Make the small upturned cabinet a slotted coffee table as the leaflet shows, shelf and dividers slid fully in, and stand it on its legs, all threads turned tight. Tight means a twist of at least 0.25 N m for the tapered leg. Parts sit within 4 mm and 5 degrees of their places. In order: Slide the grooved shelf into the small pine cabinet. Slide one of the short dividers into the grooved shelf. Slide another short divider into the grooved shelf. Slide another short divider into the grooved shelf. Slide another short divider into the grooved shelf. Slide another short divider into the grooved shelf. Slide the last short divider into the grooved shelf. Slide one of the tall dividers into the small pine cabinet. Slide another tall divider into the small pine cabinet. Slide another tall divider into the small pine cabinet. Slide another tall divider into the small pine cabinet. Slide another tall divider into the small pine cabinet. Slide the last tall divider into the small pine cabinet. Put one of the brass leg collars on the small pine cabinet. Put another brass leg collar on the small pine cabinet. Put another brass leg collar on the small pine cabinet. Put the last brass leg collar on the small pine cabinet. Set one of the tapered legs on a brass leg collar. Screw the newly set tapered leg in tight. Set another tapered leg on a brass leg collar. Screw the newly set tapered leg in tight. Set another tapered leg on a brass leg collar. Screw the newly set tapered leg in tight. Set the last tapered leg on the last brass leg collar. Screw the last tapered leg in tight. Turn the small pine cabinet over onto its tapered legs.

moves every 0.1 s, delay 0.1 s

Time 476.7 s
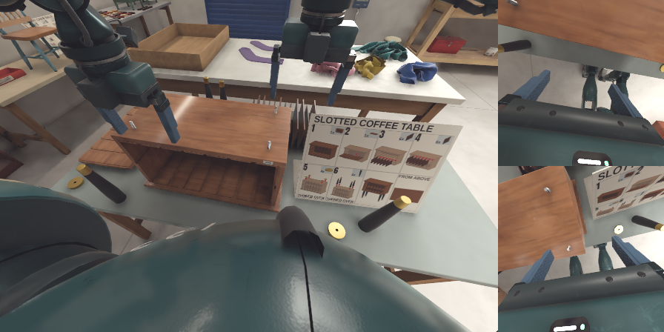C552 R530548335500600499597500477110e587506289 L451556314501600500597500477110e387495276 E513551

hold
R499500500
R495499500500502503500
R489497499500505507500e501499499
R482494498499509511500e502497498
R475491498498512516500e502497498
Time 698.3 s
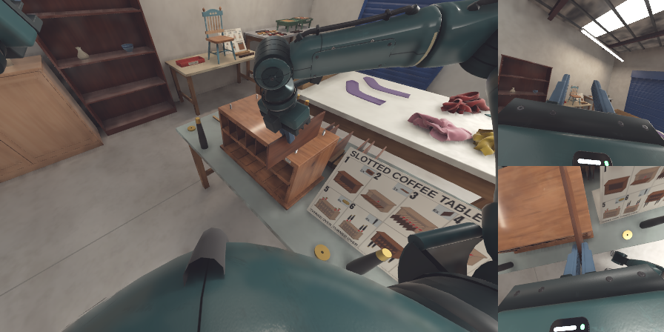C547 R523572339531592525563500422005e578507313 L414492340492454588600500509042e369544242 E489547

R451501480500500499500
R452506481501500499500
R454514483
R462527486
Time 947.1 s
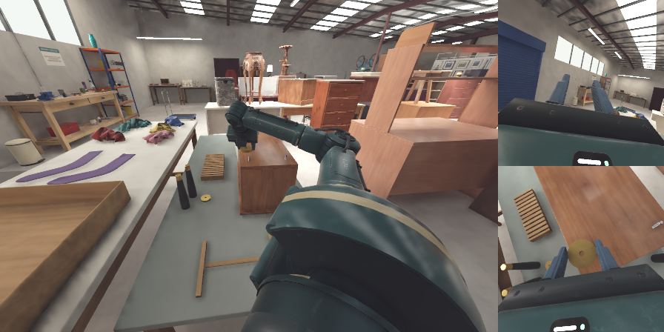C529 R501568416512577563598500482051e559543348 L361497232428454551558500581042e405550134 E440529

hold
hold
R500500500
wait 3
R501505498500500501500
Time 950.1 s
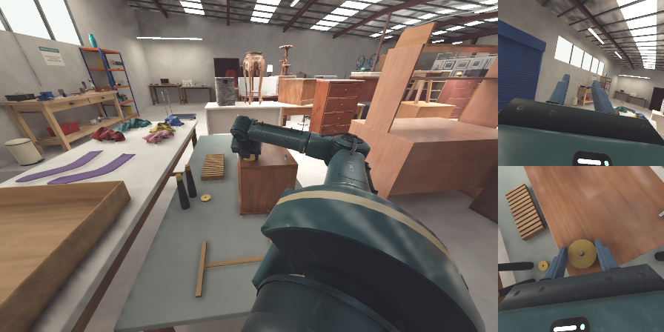C529 R502580415511577563598501482051e563544347 L361497232428454551558500581042e405550134 E440529

R500504499
R500504499
R500500500500500500500
hold
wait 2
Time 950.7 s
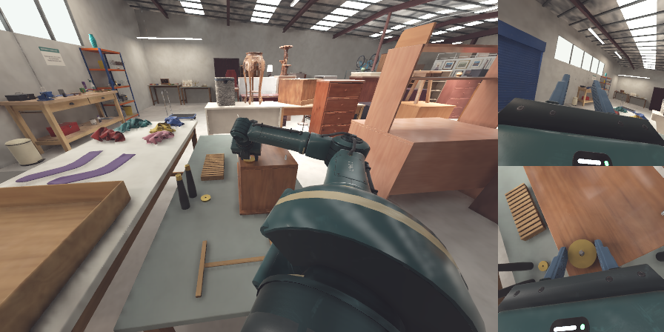C529 R502580415511577563598501482051e563544347 L361497232428454551558500581042e405550134 E440529

hold
hold
R500500499500500500517
hold
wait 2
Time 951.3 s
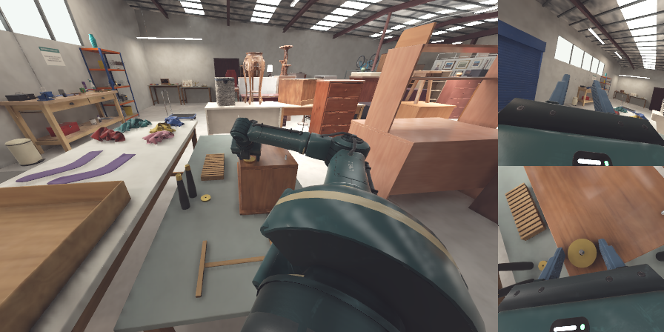C529 R502580415511577563598501482068e563544347 L361497232428454551558500581042e405550134 E440529

R500499500
R500489499
R498478497
R488472497500497501500
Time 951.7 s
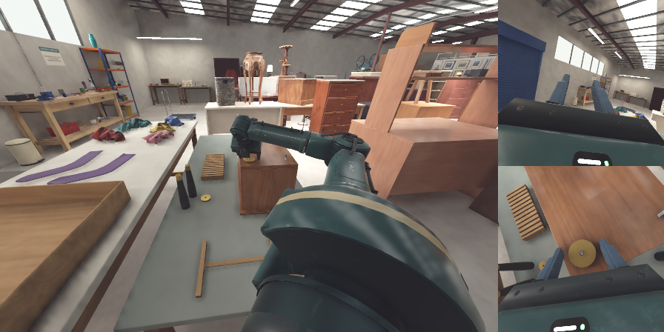C529 R502575414511577563598501482068e562544347 L361497232428454551558500581042e405550134 E440529

R476473498500494500500
R462486502500491500500
R452501504500488500500
R451516505500486500500
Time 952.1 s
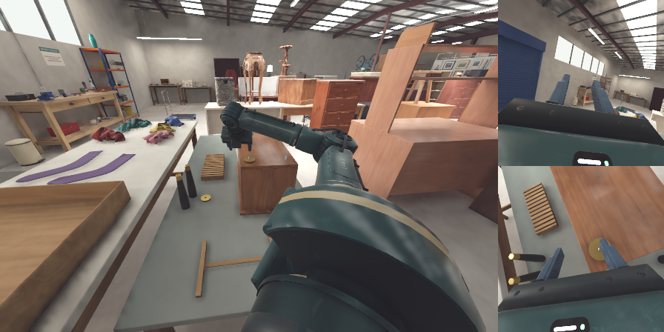C529 R487569415502577564600501495068e553543351 L361497232428454551558500581042e405550135 E440529

R456525505500486500500
R464535504500486500500
R471543502500486500500
R477547501500486500500
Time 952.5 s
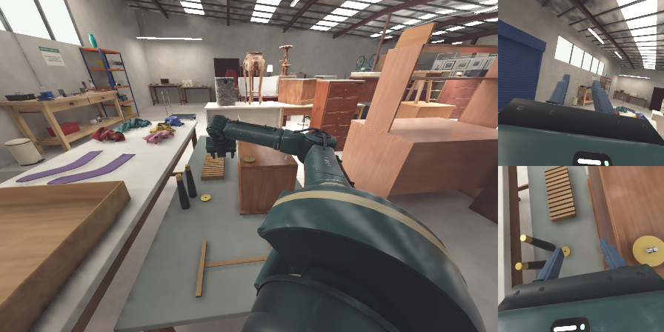C529 R470583416489577563599501516068e545544353 L361497232428454551558500581042e405550134 E440529

R478549501500486500500e494506502
R479549501500487500500e490506502
R479547501500487501500e487507503
R480549501500487501500e486512502
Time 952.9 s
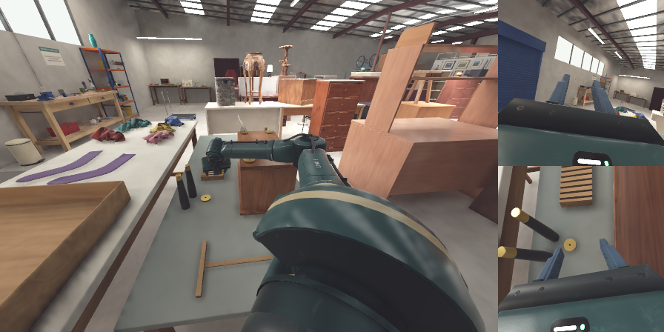C529 R461604417477577560594501535068e541547355 L361497232428454551558500581042e405550134 E440529

R479548501500487500500e482513502
R480546501500487500500
R482542501501488500500
R487532500500491500500
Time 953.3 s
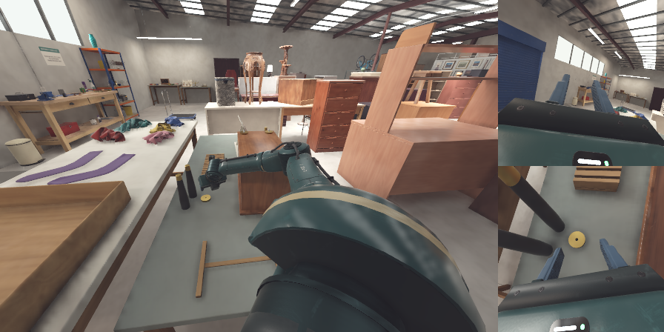C529 R452624417466577555586500552068e532554355 L361497232428454551558500581042e405550134 E440529

R492521500500494500500
R496511500
R499504500
hold
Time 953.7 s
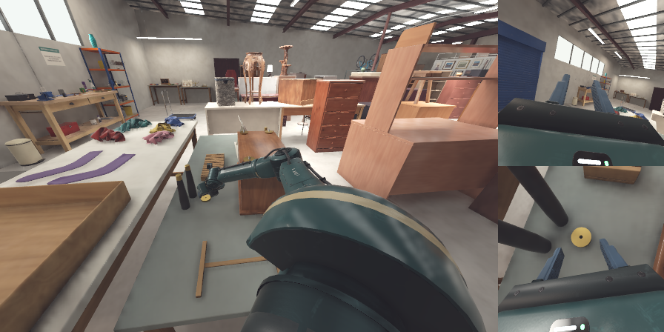C529 R450630417464577553583500556068e529556355 L361497232428454551558500581042e405550134 E440529

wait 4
R501501500
hold
hold
hold
R496507505500499501500
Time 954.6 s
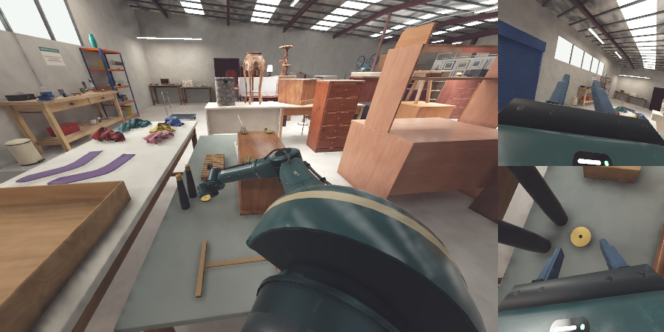C529 R450630417464577553583500556068e529556355 L361497232428454551558500581042e405550134 E440529

R492515510501499501500
R491518512
R491517511
R492515510500500501500
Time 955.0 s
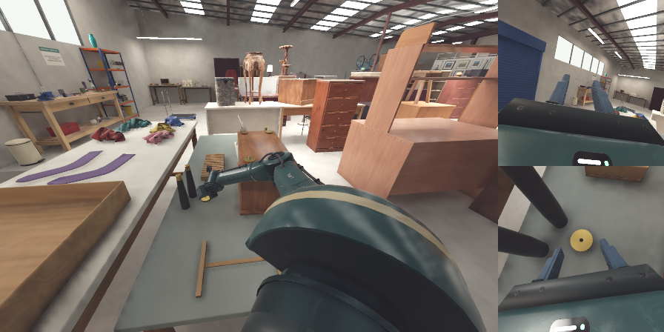C529 R447636421463576553582501557068e521561354 L361497232428454551558500581042e405550134 E440529

R493513509
R495511508
R495509507
R496508506
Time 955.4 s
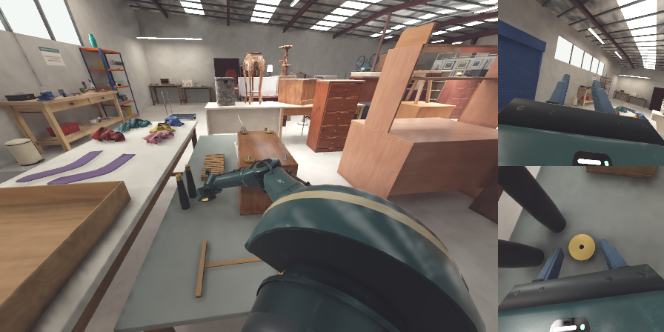C529 R444642425462576553582501557068e514565352 L361497232428454551558500581042e405550134 E440529

R496506505
R497504503
hold
R500502500500499500460
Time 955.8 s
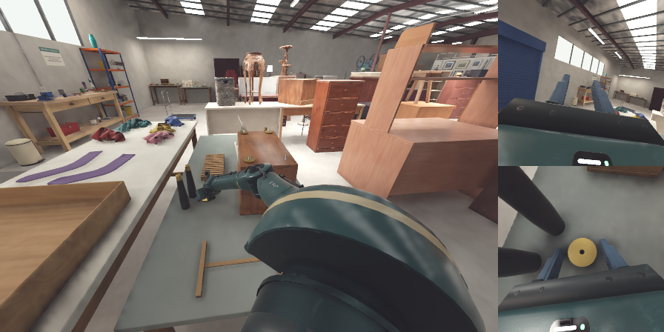C529 R443644427462576554582501557068e511567351 L361497232428454551558500581042e405550135 E440529

R500502500500499500460
R499502499500500500460
R498501498500500500460
R499501499499499500490
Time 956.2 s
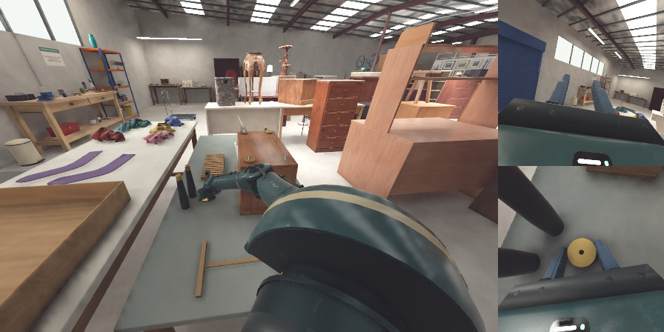C529 R443644427462575554582500557051e511567351 L361497232428454551558500581042e405550134 E440529

R500501500499499500490
R501501500500500500490
hold
hold
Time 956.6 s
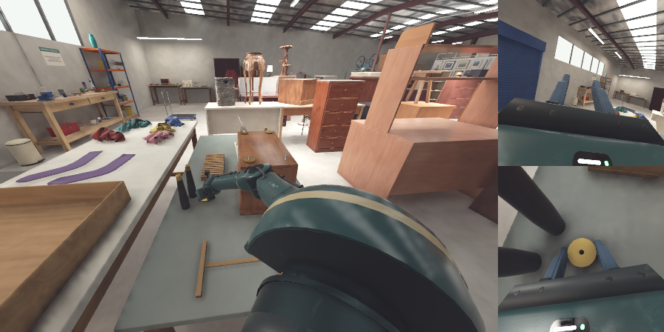C529 R443644427462575554582500557051e511567351 L361497232428454551558500581042e405550134 E440529

hold
hold
R501491499e505490504
R502480498
R501468499
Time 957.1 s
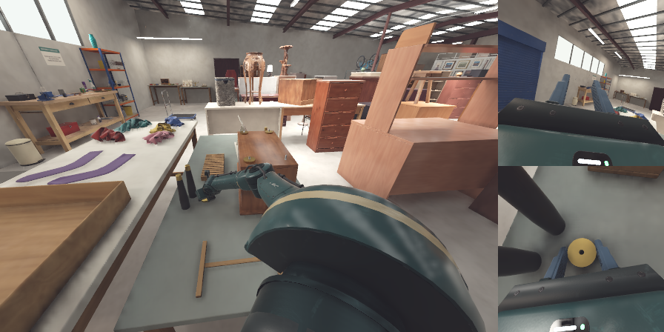C529 R443641426462576553582501557051e514564352 L361497232428454551558500581042e405550134 E440529

R502464498
R501460498
R501457499
R500453500
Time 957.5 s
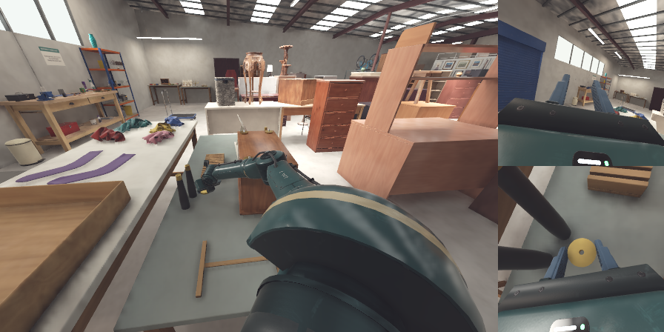C529 R444625426462576553582501557051e522555355 L361497232428454551558500581042e405550134 E440529

R500451500e512479503
R500449500
R500449501
R500452501
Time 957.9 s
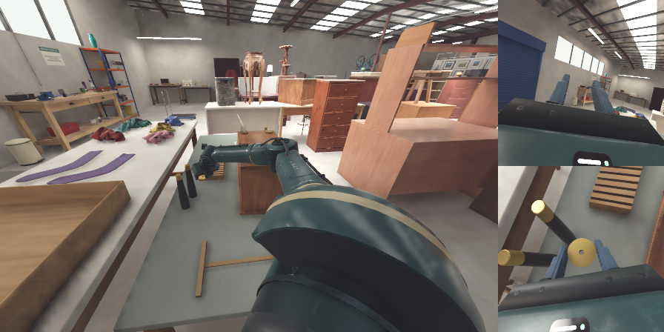C529 R444604426462576553582501557051e527547356 L361496232428454551558500581042e405550134 E440529

R500457500
R500467500
R499477500
R500488501
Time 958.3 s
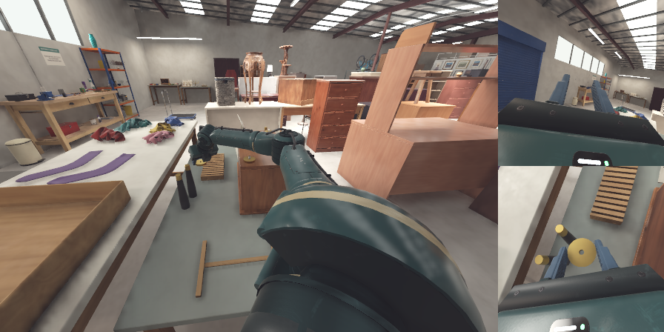C529 R444587426462576553582501557051e528543356 L361496232428454551558500581042e405550135 E440529

hold
hold
hold
R500498499e500495500 L500498500
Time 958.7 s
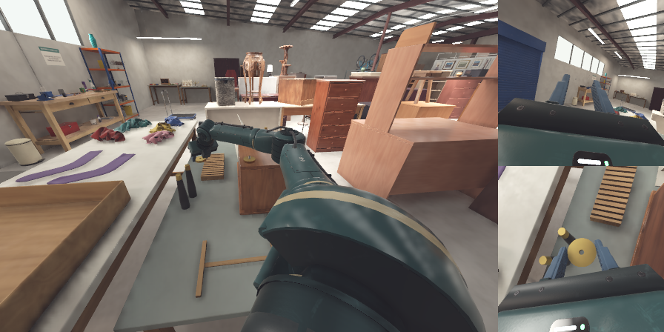C529 R444585426462576553582501557051e528543356 L361496232428454551558500581042e405550134 E440529

R500492499e500490500 L500492500e500492500
R500484500e500484500 L500485500e500485500
R500478500e500479500 L500479499e500479500
R500473500e500478500 L500474499e499477501
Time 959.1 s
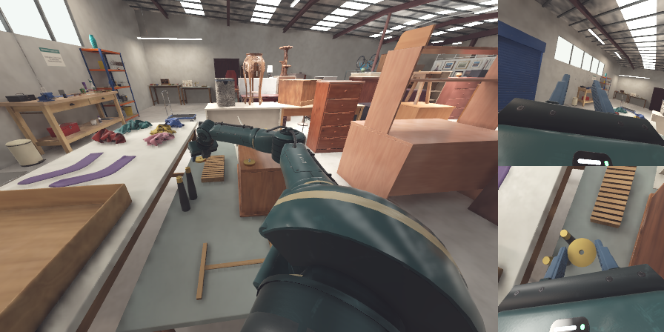C529 R444585426462576553582501557051e528542356 L361496232428454551558500581042e405550135 E440529

R500477500e500482500 L500477499e499481501
R500482500e500484500 L500483500e500484501
R500482500e500481500 L500482501e500482500
R500478500e500477500 L500478500e500478500
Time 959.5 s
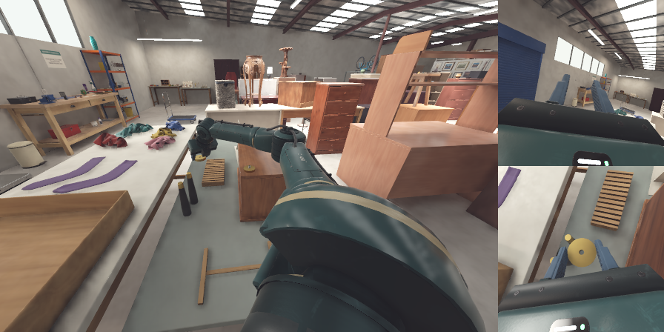C529 R444584426462576553582501557051e528542356 L361495232428454551558500581042e405550135 E440529

R500478500e500477500 L500478499e501477499
R500479499e500478500 L500480499e501478499
R500482499e501479500 L500483500e501479499
R500489500e500485500 L500489500e501486498
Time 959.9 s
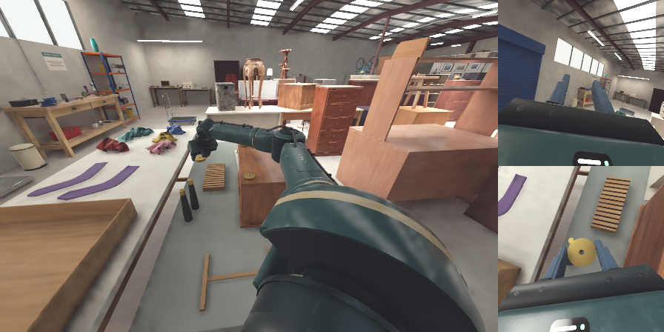C529 R444585426462576553582501557051e528543356 L361496232428454551558500581042e405550135 E440529

hold
hold
hold
hold
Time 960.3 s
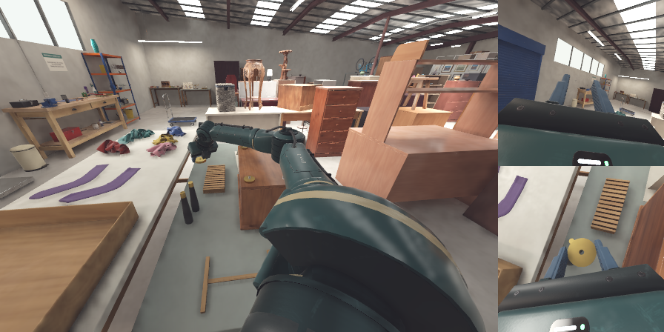C529 R444586426462576553582501557051e528543356 L361497232428454551558500581042e405550134 E440529

hold
B498500496
B494499485
B486497468
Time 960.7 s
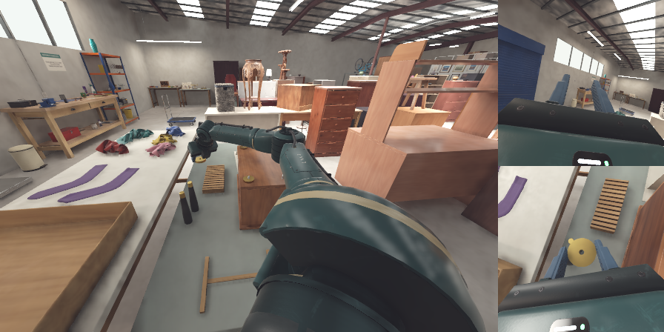C529 R444586426462576553582501557051e528543356 L361497232428454551558500581042e406550134 E440529

B479495451
B475495441
B473495437
B474495439
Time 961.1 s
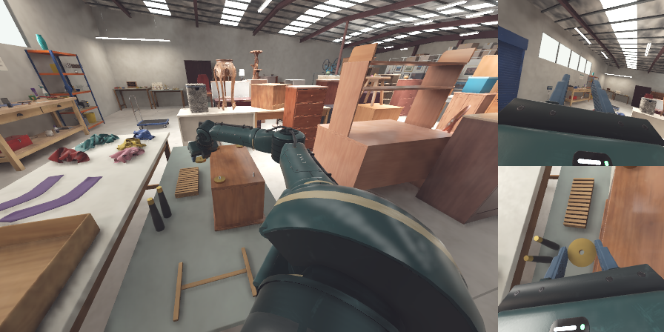C529 R444586426462576553582501557051e528543356 L361497232428454551558500581042e405550134 E440529

B477496446
B483497459
L499501499 B490498477
hold
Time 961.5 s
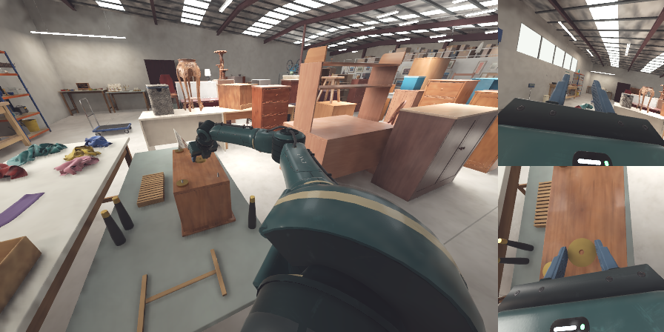C529 R444586426462576553582501557051e527543356 L361496232428454551558500582042e405550134 E440529

hold
hold
R501499500
hold
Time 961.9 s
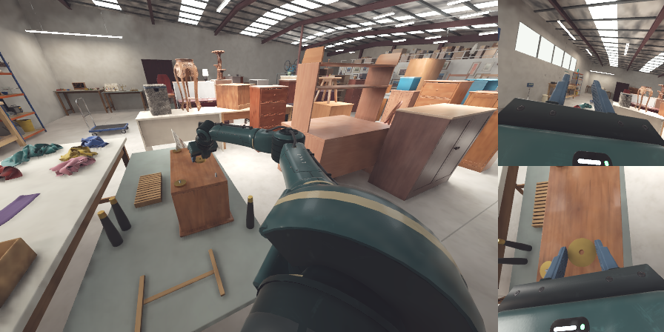C529 R444586426462576553582501557051e528543356 L361497232428454551558500581042e405550134 E440529

hold
hold
R509503497500499500500
R519508494
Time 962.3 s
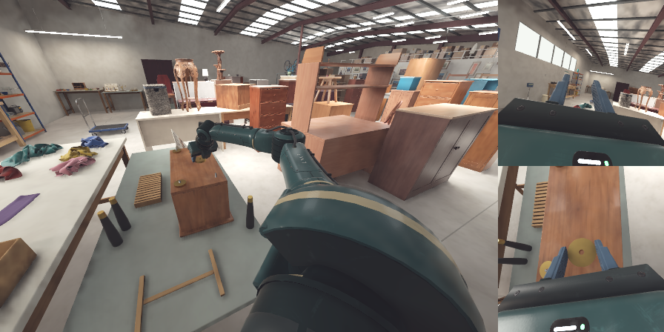C529 R445586425462576553582501558051e529543356 L361497232428454551558500581042e405550134 E440529

R528511492500498499500
R530512490499497499500
R526511491499497499500
R518508494
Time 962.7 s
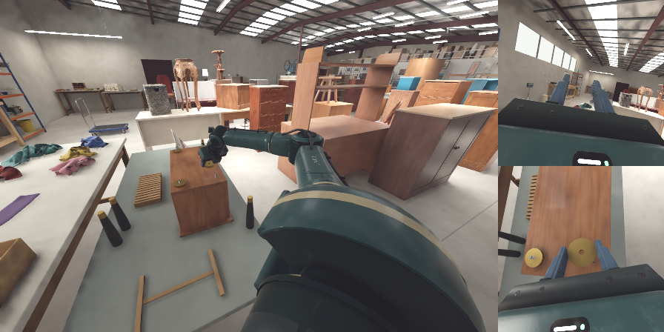C529 R457591422461576551580500560051e542544354 L361497232428454551558500581042e405550134 E440529

R509504497
R503501499
R501500500
hold
hold
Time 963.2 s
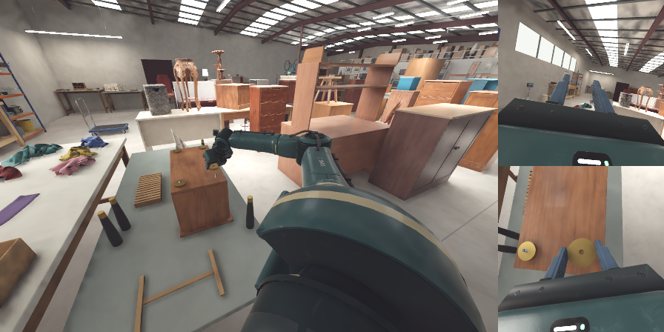C529 R460592421461577551579500561051e545545354 L361497232428454551558500581042e405550134 E440529

hold
hold
hold
R499499499
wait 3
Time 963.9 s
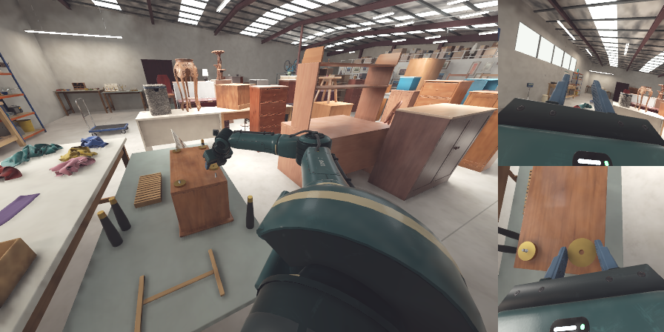C529 R459592421461577551579500561051e544545354 L361497232428454551558500581042e405550134 E440529

R502505501501500501500
R503511501501500502500
R503512501500500502500
R502508500
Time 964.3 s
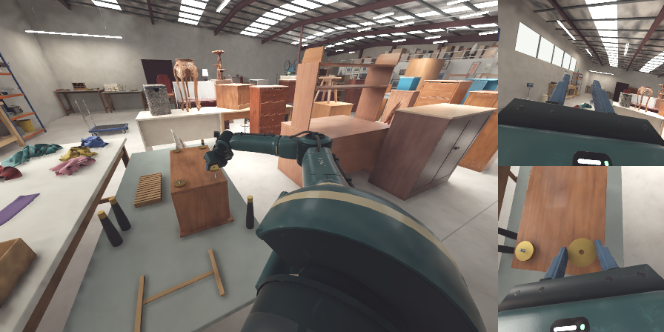C529 R460595421460576552579501561051e545545353 L361497232428454551558500581042e405550134 E440529

R501505500
hold
hold
hold
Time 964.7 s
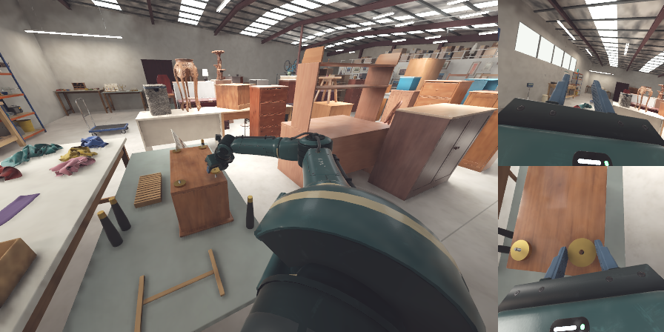C529 R460597421459576551579501561051e545546353 L361497232428454551558500581042e405550134 E440529

hold
R500501499
R500503499
R501505500
R501505500
R500505500
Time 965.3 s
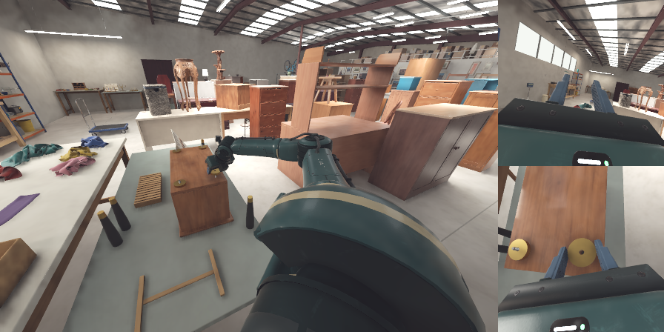C529 R461599421459576551579501561051e545546353 L361497232428454551558500581042e405550134 E440529

R500505500
R500505500
R500504500
R500504500
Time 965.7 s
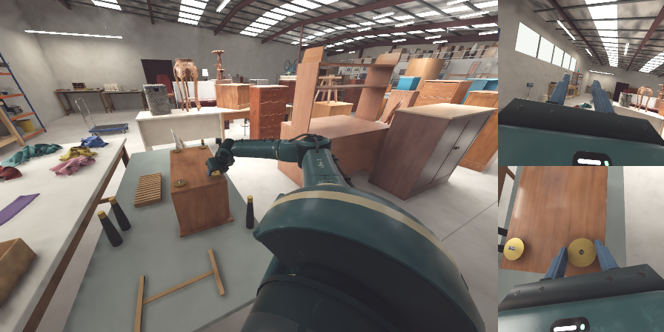C529 R461602421459576551579501561051e545547353 L361497232428454551558500581042e405550134 E440529

R500505499
R500505499
R500505500
R500505500
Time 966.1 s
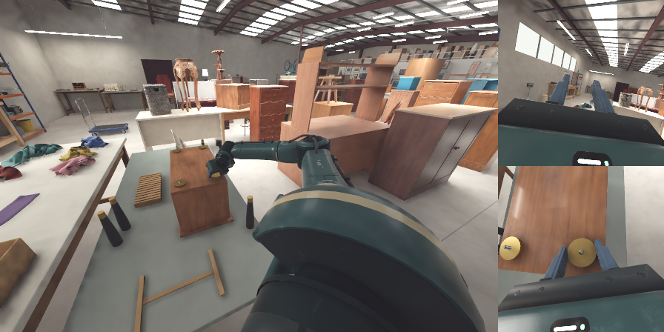C529 R461604421459575551579501561051e545547354 L361497232428454551558500581042e405550134 E440529

R500505500
R500504500
R500505499
R500506499500500500500
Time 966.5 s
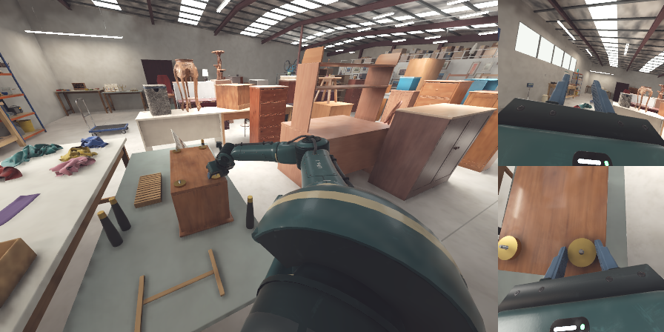C529 R460605422459575552579501561051e544547354 L361497232428454551558500581042e405550135 E440529

R500500500
hold
hold
hold
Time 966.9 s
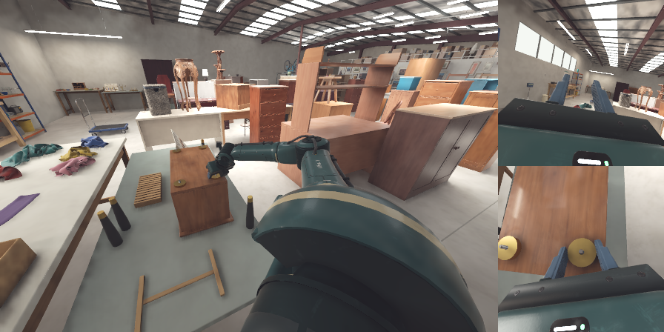C529 R461605421459575552579501561051e545547354 L361497232428454551558500581042e405550134 E440529

hold
hold
R499501500500500500517
R499501499
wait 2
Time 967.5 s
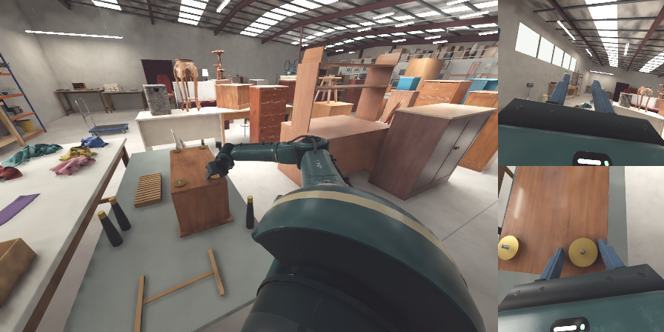C529 R460605421459575552579501561068e544547354 L361497232428454551558500581042e405550135 E440529

R501500501
R502491500
R503478498
R503465496
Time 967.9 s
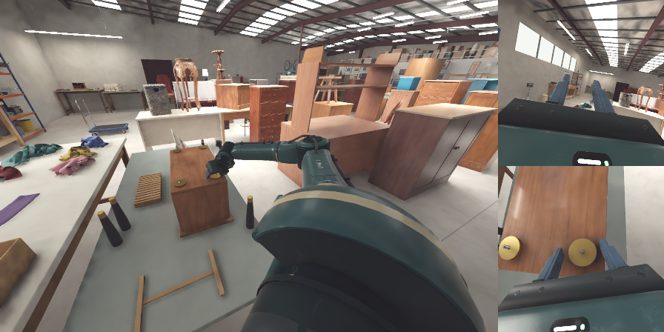C529 R461601421459575552579501561068e546547353 L361497232428454551558500581042e405550134 E440529

R502457496
R501462498
R501472499
R500485500
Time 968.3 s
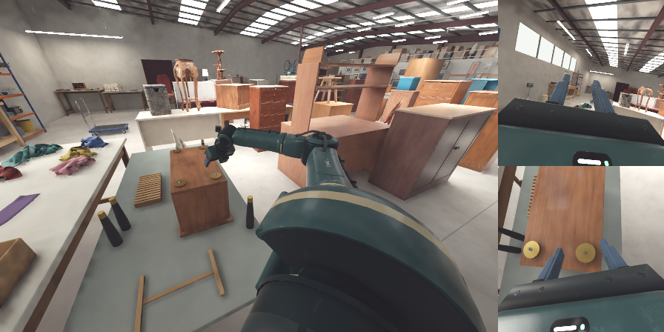C529 R462585420459575552579501561068e548544353 L361497232428454551558500581042e405550134 E440529

hold
hold
R500500500
hold
B503502508
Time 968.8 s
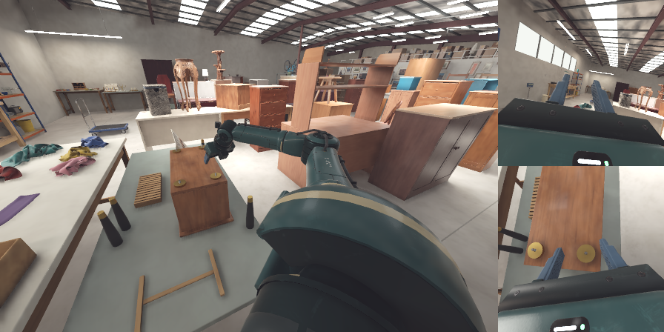C529 R462584420459575552579501561068e548544353 L361497232428454551558500581042e405550134 E440529

B508506524
B514511541
B519514554
B521515559
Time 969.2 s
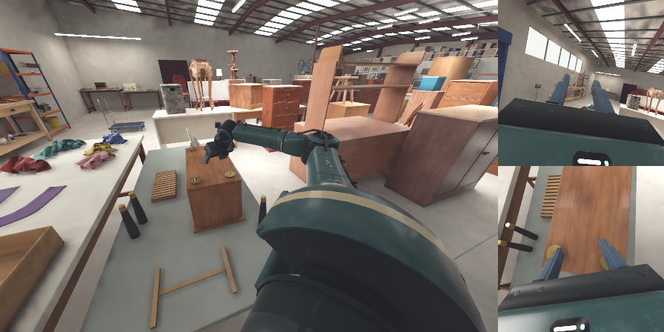C529 R462584419459575552579501561068e548544353 L361497232428454551558500582042e405550134 E440529

B519514556
B515512545
B510508529
B505502513
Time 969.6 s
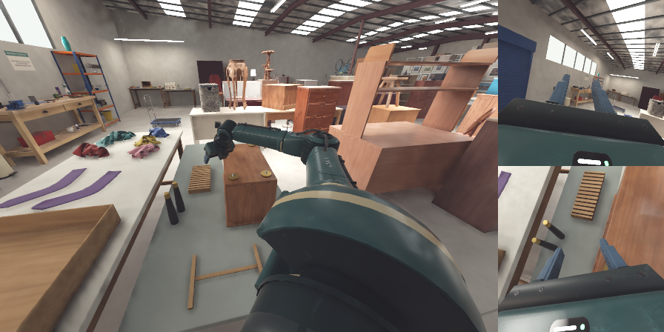C529 R462584420459575552579501561068e549544353 L361497232428454551558500581042e406550135 E440529

B505496514
B510491528
B515489540
B515490539
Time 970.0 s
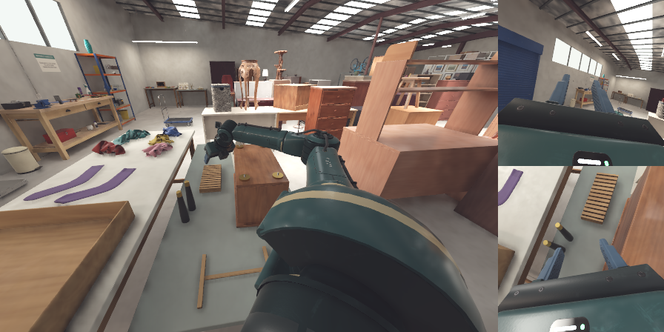C529 R462584420459575552579501561068e548544353 L361497232428454551558500581042e405550134 E440529

B509494525
hold
B500500501
B501500502
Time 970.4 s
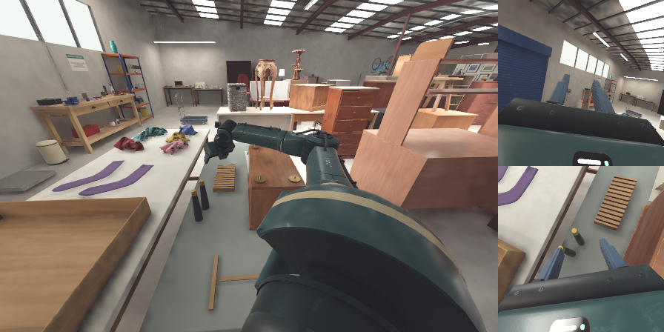C529 R462584420459575552580501561068e548544353 L361497232428454551558500581042e405550135 E440529

B502499505
B502499506
B502498507
B503498509
